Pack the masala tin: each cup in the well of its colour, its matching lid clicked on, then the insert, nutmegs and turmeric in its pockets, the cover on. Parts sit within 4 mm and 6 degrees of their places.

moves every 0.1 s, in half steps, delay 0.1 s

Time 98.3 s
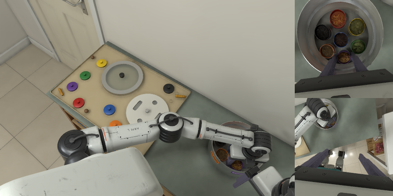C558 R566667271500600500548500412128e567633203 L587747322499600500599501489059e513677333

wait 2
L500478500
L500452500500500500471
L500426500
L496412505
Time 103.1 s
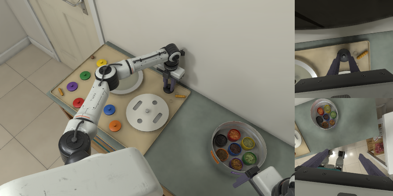C558 R566667271500600500548500412128e567633203 L518750424500600500582500443030e453678387

hold
hold
hold
hold
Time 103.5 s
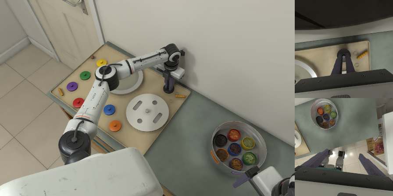C558 R566667271500600500548500412128e567633203 L518749424500600500582500443012e453678387

hold
L503480499
L505460491e499476504
L517442476e506474502
L530434460500502500500e511478500
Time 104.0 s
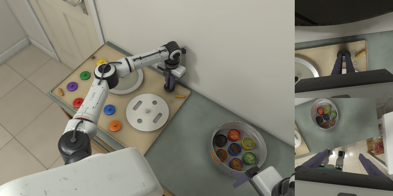C558 R566667271500600500548500412128e567633203 L521740420500600500582500442012e453675387

L543440441500510500500e524480498
L551452429499516502500e534484493
L558462423497520501500
L558472421498524499500
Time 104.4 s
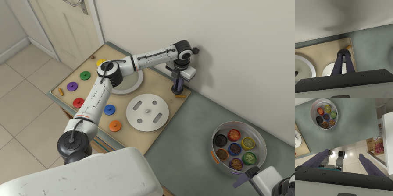C558 R566667271500600500548500412128e567633203 L531730407500600500575500434012e460671386

L559480419500524500500
L560484417500522500500
L562488418498520499500
L562490418498520499500e554492475
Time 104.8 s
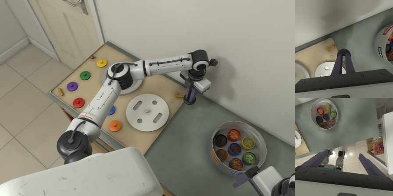C558 R566667271500600500548500412128e567633203 L546727387500600500561500421012e471671382

L560490417500520500500e555488471
L562490418501520498500e559494466
L562492418500520500500e559494460
L562494418500522500500e561492454
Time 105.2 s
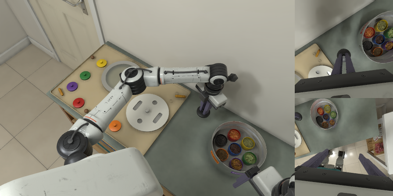C558 R566667271500600500548500412128e567633204 L560725369499600500548501412012e484668374

L561494420501526498500
L558496423499526497500
L550500433
L539502446500504500500
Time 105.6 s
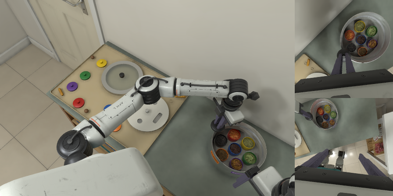C558 R566667271500600500548500412128e567633204 L571724354500600500536500407012e497667363

L526506465
L516508480
L508508490
hold
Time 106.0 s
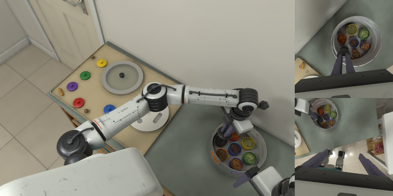C558 R566667271500600500548500412128e567633204 L575726349500600500535500406012e501668358

hold
hold
L500500500
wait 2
L500518500504500499500
L500538500506500500500
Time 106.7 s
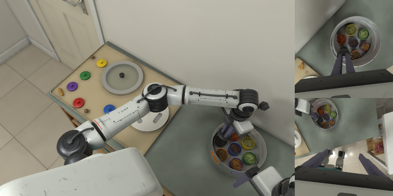C558 R566667271500600500548500412128e567633204 L575726349500600500535500406012e501669358

L500554500506500502500
L503558499504500501500
L501548498e498514499
L501534498e495510502
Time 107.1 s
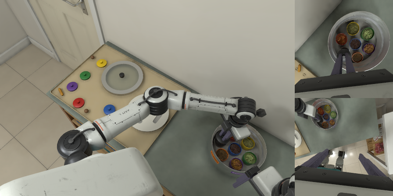C558 R566667271500600500548500412128e567633203 L575738349499600504535504406012e502673357

L500524500
L499522502
L502512501
hold
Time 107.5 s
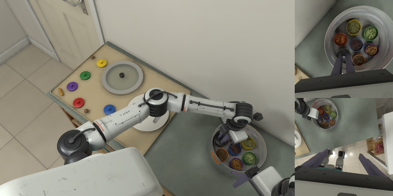C558 R566667270500600500548500412128e567633203 L575741349499600504535504406012e502675357

hold
hold
hold
L499506502
L499502502502500501518
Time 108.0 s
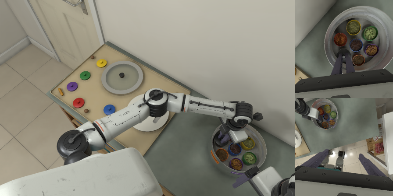C558 R566667270500600500548500412128e567633203 L575741348499600504535504406012e501675357

hold
hold
hold
hold
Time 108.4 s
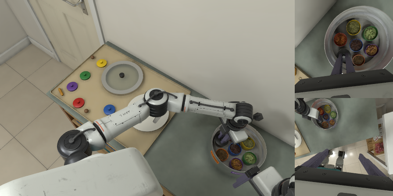C558 R566667271500600500548500412128e567633203 L575741349499600504535504406030e501675357

L501502498
hold
hold
L500482500
